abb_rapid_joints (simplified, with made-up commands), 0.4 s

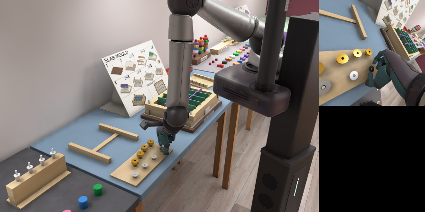R joints -75 66 8 108 106 -45 -7, 219 327 863, 0 0 -100, 92 -39 0, 19, tips 17 23 106, 17 71 107, 6 44 74, -10 40 66, -21 39 60. Torso joints 860. Base. Camera -552 928 1524, 72 -54 -44, -60 -80 1
MoveAbsJ [-75.0,66.3,7.8,107.6,106.2,-45.5,-6.9], v10, fine, tool0;
g_MoveTo 18.8;
Set_thumb [17.1,23.3,106.3];
Set_index [16.9,70.7,107.4];
Set_middle [6.1,43.6,74.3];
Set_ring [-9.9,40.0,65.8];
Set_little [-20.9,39.1,59.5];
Set_torso [859.9];
Set_base [0.0,0.0,0.0];

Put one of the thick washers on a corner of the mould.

g_MoveTo 11.4;
Set_thumb [17.1,28.3,106.3];
Set_index [17.0,64.0,107.5];
Set_middle [6.1,43.6,74.7];
Set_ring [-10.0,40.0,65.9];
Set_little [-21.0,39.1,59.1];
Set_base [-0.1,0.0,0.0];
